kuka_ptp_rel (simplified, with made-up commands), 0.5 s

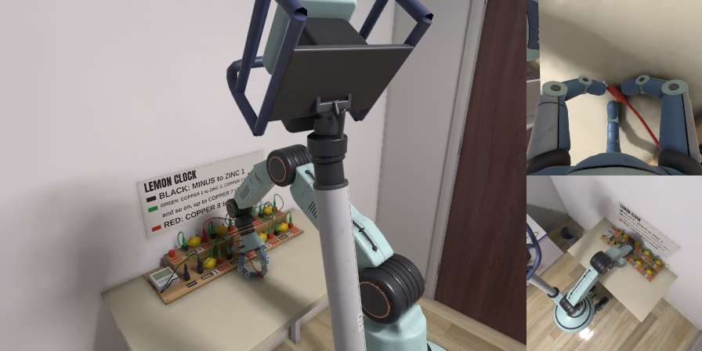R joints 2 38 86 4 77 6, 408 5 5, -52 9 -85, 83 -15 -53, 26, tips 0 -22 132, 19 8 131, -19 8 132. Torso joints 195. Base. Camera -300 563 697, 72 -60 -34, -65 -76 -4

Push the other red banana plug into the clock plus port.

PTP_REL {A1 0.01, A2 -0.04, A3 0.05, A4 0.00, A5 -0.02, A6 -0.02}
GRIP(12.5)
SET_thumb({thumb_x 0.0, thumb_y 7.6, thumb_z 0.0})
SET_index({index_x -6.7, index_y -5.2, index_z -1.2})
SET_middle({middle_x 7.6, middle_y -5.3, middle_z -0.6})
